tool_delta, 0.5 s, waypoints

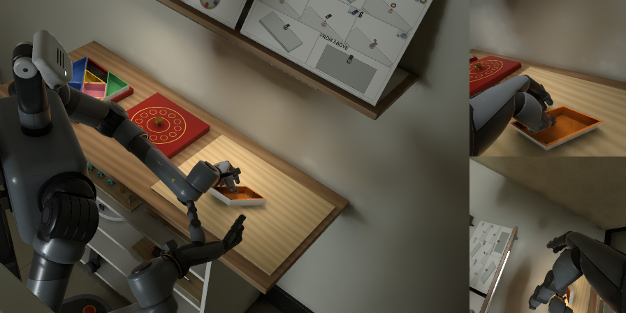R 74 993 835, 11 -13 99, 95 31 -7, 96, tips 17 -13 122, 29 106 123, 6 107 125, -18 107 121. L 160 1352 1261, 55 84 5, 11 -1 -99, 19, tips 16 -29 123, 25 -65 124, 6 -65 124, -13 -40 66. Base. Camera 1399, 8 69 71, 99 -12 0

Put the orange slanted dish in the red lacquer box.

R500500500 L493500509500500500499t500499500i500500500m500501500r500499501 B500500500
